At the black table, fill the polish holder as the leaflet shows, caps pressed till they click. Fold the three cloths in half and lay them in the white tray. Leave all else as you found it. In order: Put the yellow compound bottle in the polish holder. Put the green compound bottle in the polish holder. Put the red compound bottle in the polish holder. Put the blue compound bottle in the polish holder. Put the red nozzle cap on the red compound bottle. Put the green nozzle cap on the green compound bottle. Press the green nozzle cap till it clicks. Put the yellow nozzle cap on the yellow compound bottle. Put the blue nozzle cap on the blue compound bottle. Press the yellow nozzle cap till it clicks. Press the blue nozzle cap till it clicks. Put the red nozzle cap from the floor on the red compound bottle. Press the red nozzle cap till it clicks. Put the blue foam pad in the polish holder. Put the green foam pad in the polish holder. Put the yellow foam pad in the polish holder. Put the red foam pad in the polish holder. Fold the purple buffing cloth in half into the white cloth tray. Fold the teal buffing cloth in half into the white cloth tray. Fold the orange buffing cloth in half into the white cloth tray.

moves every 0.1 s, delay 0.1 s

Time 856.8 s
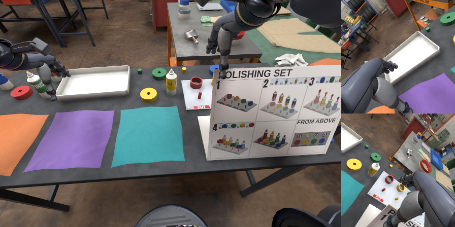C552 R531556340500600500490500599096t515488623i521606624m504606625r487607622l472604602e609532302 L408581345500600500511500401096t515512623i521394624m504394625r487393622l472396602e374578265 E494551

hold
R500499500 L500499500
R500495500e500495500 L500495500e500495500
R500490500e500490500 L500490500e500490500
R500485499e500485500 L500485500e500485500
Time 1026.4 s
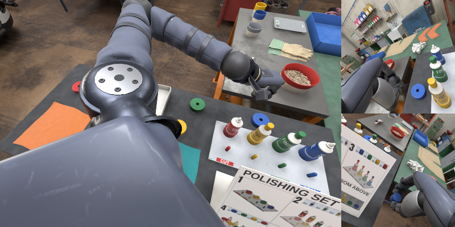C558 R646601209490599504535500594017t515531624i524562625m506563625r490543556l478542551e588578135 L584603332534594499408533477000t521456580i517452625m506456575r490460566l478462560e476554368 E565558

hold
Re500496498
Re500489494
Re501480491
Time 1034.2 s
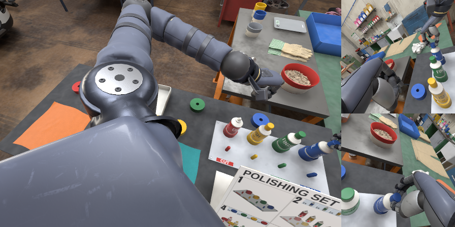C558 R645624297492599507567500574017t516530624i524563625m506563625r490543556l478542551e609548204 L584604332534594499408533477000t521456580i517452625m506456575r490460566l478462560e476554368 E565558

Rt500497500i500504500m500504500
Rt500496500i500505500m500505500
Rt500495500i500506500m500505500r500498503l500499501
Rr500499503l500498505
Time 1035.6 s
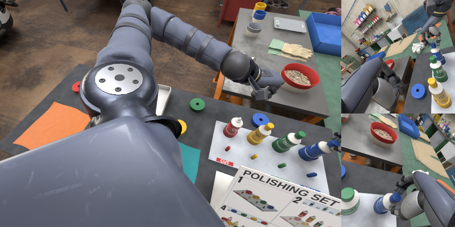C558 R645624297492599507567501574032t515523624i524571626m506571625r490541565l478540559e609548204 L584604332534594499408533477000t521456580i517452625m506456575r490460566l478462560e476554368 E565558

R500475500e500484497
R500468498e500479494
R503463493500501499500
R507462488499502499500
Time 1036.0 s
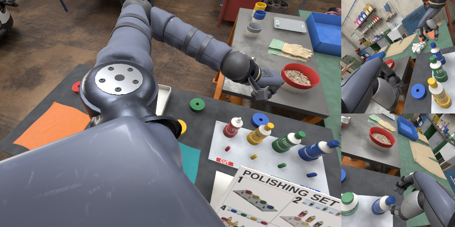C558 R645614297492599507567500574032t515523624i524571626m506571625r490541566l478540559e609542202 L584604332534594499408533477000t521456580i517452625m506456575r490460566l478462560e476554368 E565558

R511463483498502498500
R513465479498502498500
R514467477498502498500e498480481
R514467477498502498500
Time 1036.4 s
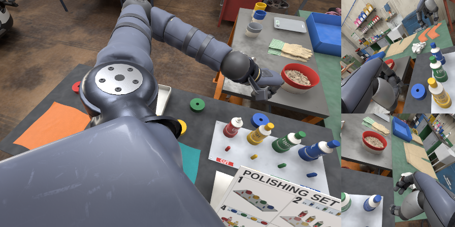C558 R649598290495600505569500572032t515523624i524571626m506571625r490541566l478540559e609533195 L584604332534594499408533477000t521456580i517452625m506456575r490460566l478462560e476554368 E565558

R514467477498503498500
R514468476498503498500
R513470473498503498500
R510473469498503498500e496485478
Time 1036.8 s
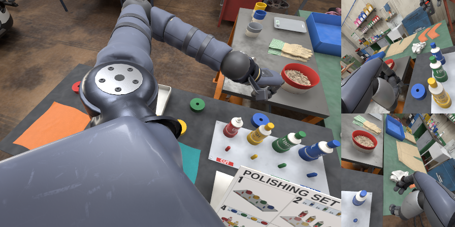C558 R656584280498600503572499569032t515523624i524571626m506571625r490541566l478540559e608526188 L584603332534594499408533477000t521456580i517452625m506456575r490460566l478462560e476554368 E565558

R504480465498504499500e494485472
R498487461499504500500e494490466
R494493459500504500500e493493462
R493496458500505500500
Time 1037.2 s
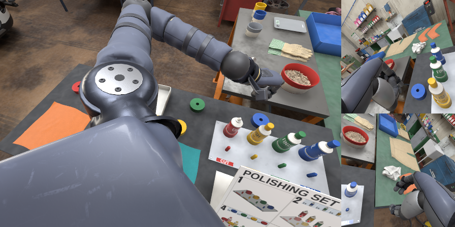C558 R658575265500600501576499565032t515523624i524571626m506571625r490541566l478540559e606521175 L584604332534594499408533477000t521456580i517452625m506456575r490460566l478462560e476554368 E565558

R492497458499505500500
R492497458499505500500
R492497458500505501500
R491497458500504501500
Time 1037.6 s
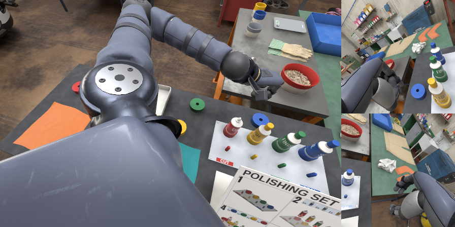C558 R655574247501600500580499560032t515523624i524571626m506571625r490541566l478540559e602520158 L584604332534594499408533477000t521456580i517452625m506456575r490460566l478462560e476554368 E565558

R491497458500504500500e483503465
R492497458499505500500
R492496459500505500500
R492497459500505501500
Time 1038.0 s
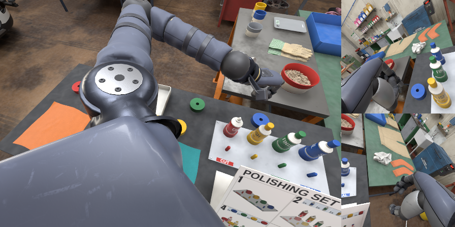C558 R651572229501600500584499554032t515523624i524571626m506571625r490541566l478540559e595522142 L584603332534594499408533477000t521456580i517452625m506456575r490460566l478462560e476554368 E565558

R492498462499504501500
R493498466499503500500
R495498474500503500500
R497498482
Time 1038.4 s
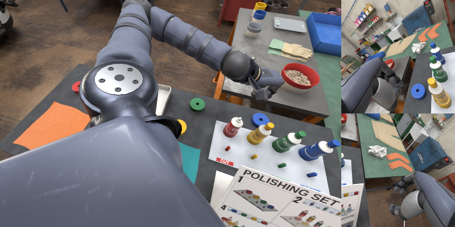C558 R648571212501600500587499549032t515523624i524571626m506571625r490541566l478540559e587528129 L584603332534594499408533477000t521456580i517452625m506456575r490460566l478462560e476554368 E565558

R498499491
hold
L500500500
hold
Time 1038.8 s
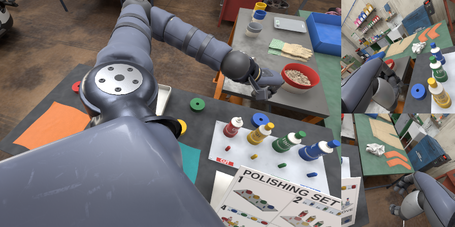C558 R647571207501600501588499547032t515523624i524571626m506571625r490541566l478540559e584530126 L584603332534594499408533477000t521456580i517452625m506456575r490460566l478462560e476554368 E565558

L501500499
R500500499500501500500 L506500496
L513500493
L522500488500501500500
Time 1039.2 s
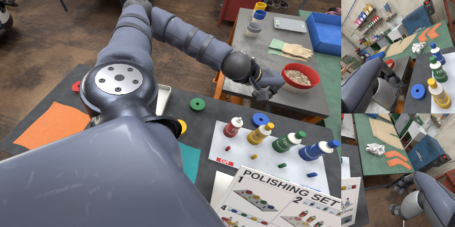C558 R647570207501600501588499547032t515523624i524571626m506571625r490541566l478540559e584530126 L585603331534594499408533477000t521456580i517452625m506456575r490460566l478462560e477554368 E565558

L529500484500502500500e536501498
L534500481500502500500
R500500500 L537499480500502499500
L537500479500502499500
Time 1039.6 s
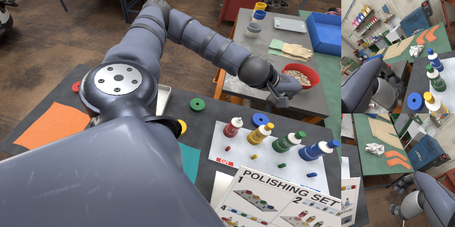C558 R647571207501600501589499546032t515523624i524571626m506571625r490541566l478540559e584530126 L596603325534594498408533479000t521456580i517452625m506456575r490460566l478462560e492555367 E565558

L537500479500502500500
L538500479500502500500e542500486
L538499479
L538499479500502499500
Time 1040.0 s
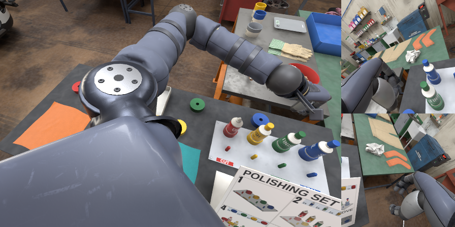C558 R647571207501600500589499546032t515523624i524571626m506571625r490541566l478540559e584530126 L613604316534594497407533482000t521456580i517452625m506456575r490460566l478462560e510557363 E565558

L538500479
L538500479500502500500
L537500479500502500500e534499477
L536504480500502499500e533500475
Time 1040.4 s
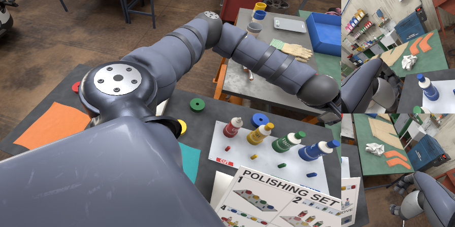C558 R647571207501600500589499546032t515523624i524571626m506571625r490541566l478540559e584530126 L630604306534594496407533484000t521456580i517452625m506456575r490460566l478462560e526558354 E565558

L533511481500502499500
L522521487
L511528494
L503527500
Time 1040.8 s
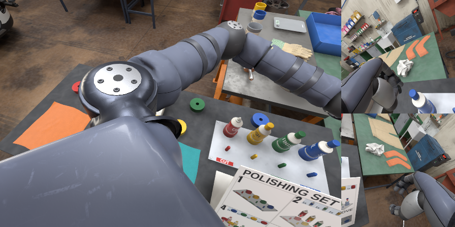C558 R647571207501600501589499546032t515523624i524571626m506571625r490541566l478540559e584530126 L643608299534594495406533487000t521456580i517452625m506456575r490460566l478462560e538560345 E565558

L500520501
L499510500
hold
L500500500
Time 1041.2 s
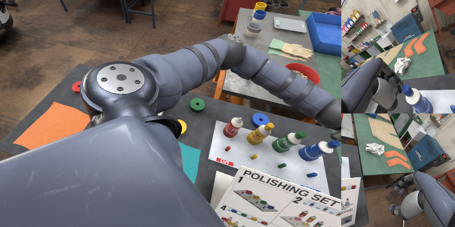C558 R647571207501600501589499546032t515523624i524571626m506571625r490541566l478540559e584530126 L644617298534594495407533487000t521456580i517452625m506456575r490460566l478462560e539566342 E565558

hold
hold
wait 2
L499502500
L499503500
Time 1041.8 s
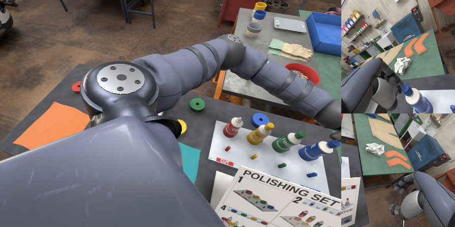C558 R647571207501600501589499546032t515523624i524571626m506571625r490541566l478540559e584530126 L644617298534594495407533487000t521456580i517452625m506456575r490460566l478462560e538566342 E565558

L499503500
L500503500
L499504500500501500500
L499503500
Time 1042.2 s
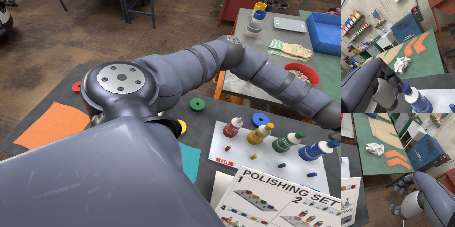C558 R647571207501600501589499546032t515523624i524571626m506571625r490541566l478540559e584530126 L644618298534594495407533487000t521456580i517452625m506456575r490460566l478462560e538567342 E565558

L499503500
L500504500
L500504500
L500503500e502497499
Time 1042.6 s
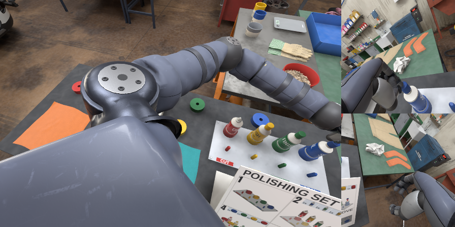C558 R647571207501600501589499546032t515523624i524571626m506571625r490541566l478540559e584530126 L644620299534594495407533488000t521456580i517452625m506456575r490460566l478462560e538568342 E565558

L500504500e502498499
L500506500
L500507500
L500509500
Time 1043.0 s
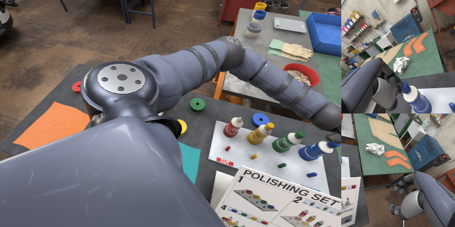C558 R647571207501600501589499546032t515523624i524571626m506571625r490541566l478540559e585530126 L644620299535594495407534488000t521456580i517452625m506456575r490460566l478462560e539567342 E565558

L500510500
L500511500
L500513500i500501500
L500514500
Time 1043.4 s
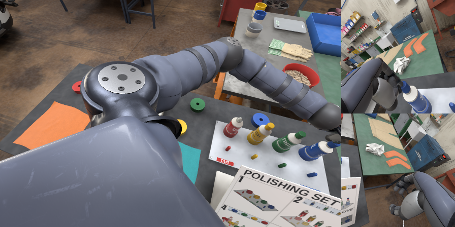C558 R647570207501600501589499546032t515523624i524571626m506571625r490541566l478540559e585530126 L645620299535593495407535488000t521456580i517451625m506456575r490460566l478462560e539568342 E565558

L500515501
L500516501
L500517501
L500519501
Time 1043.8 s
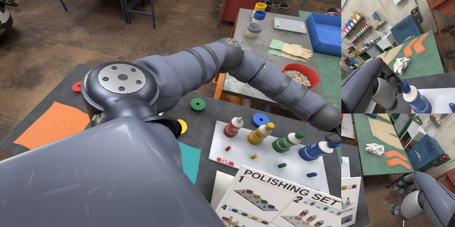C558 R647570207501600501589499546032t515523624i524571626m506571625r490541566l478540559e585530126 L645621299536593494407535488000t521456580i517452625m506456575r490460566l478462560e539568342 E565558

L503502501500500500500
L502502501500500502500
hold
hold
